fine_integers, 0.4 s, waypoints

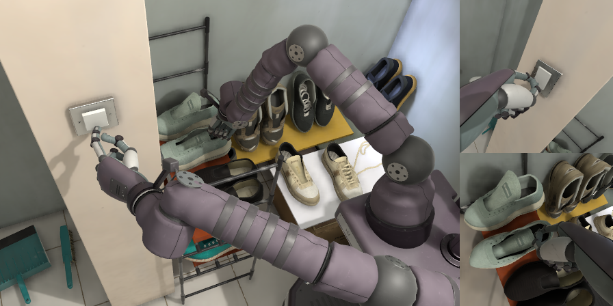R 368 -681 130, 58 20 -79, -62 -51 -60, 0, tips 35 89 106, 29 118 140, 6 32 67, -9 29 61, -21 30 56. L 658 -366 679, -37 -82 -43, -87 46 -14, 0, tips 34 -89 105, 27 -110 142, 5 -32 67, -9 -29 61, -21 -30 56. Camera 726 223 1500, -25 -51 -83, -93 37 6
36773,-68099,13043,-22965,11932,-6163,0,3463,8867,10560,2944,11753,14045,565,3158,6720,-884,2902,6142,-2132,3032,5649,65763,-36632,67918,10100,-18631,8104,0,3424,-8853,10505,2681,-10983,14243,548,-3160,6734,-887,-2950,6085,-2131,-3032,5649

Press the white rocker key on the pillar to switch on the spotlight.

37530,-68340,13777,-22354,11453,-7296,0,3462,8861,10557,2949,11749,14048,563,3161,6729,-878,2847,6213,-2121,3054,5709,65081,-34339,67555,9894,-18741,7829,0,3444,-8835,10585,3216,-12222,13852,548,-3164,6735,-883,-2929,6107,-2120,-3054,5709
